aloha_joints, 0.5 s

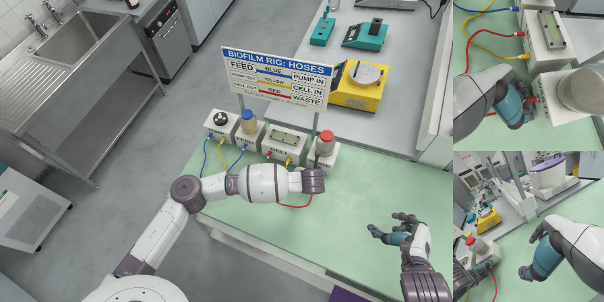R joints 129 111 -78 126 -100 57 -88, 567 -553 251, 53 53 -67, 60 -78 -14, 45, tips 21 13 152, 21 103 153, 9 54 92. L joints 118 -10 -86 70 -125 91 -4, 808 -352 42, 44 -54 -71, -17 -83 53, 0, tips 24 -43 133, 27 -70 136, 9 -56 79. Torso joints 329. Base. Camera 235 -300 1153, 48 28 -83, 24 -95 -18
[2.058, -0.166, -1.506, 1.223, -2.176, 1.587, -0.074, 0.00, 0.024, -0.043, 0.133, 0.027, -0.070, 0.136, 0.009, -0.056, 0.079, 2.260, 1.939, -1.353, 2.205, -1.739, 0.990, -1.540, 0.38, 0.021, 0.013, 0.152, 0.021, 0.103, 0.153, 0.009, 0.054, 0.092, 0.329, 0.000, 0.000, 0.000]

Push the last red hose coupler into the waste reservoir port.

[2.060, -0.179, -1.507, 1.178, -2.177, 1.569, -0.098, 0.00, 0.026, -0.055, 0.127, 0.030, -0.057, 0.128, 0.009, -0.056, 0.078, 2.259, 1.937, -1.355, 2.203, -1.740, 0.990, -1.540, 0.39, 0.021, 0.012, 0.152, 0.021, 0.103, 0.153, 0.009, 0.054, 0.093, 0.329, 0.000, 0.000, 0.000]
